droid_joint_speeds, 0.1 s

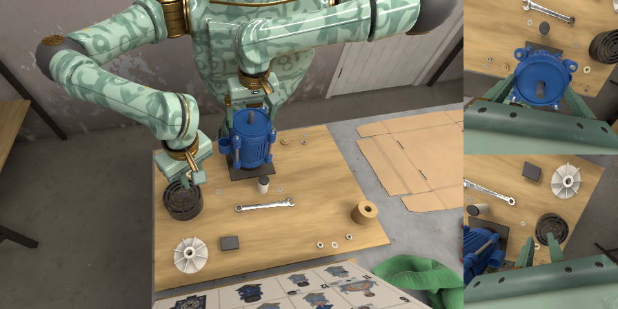R joints 107 42 -96 102 -119 107 -12, 500 -196 980, 0 0 -100, 60 -80 0, 27. L joints 123 5 -100 109 -97 90 -100, 353 -41 1016, 1 0 -100, 12 -99 0, 98. Torso joints 286. Base. Camera 800 -112 1483, -59 2 -81, 7 100 -2

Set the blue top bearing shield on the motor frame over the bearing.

[0.00, 0.00, 0.00, -0.01, 0.00, 0.00, -0.01, 0.76, -0.06, -0.03, -0.04, 0.01, -0.05, -0.06, 0.06, 0.22, 0.000, 0.000, 0.000, 0.00]
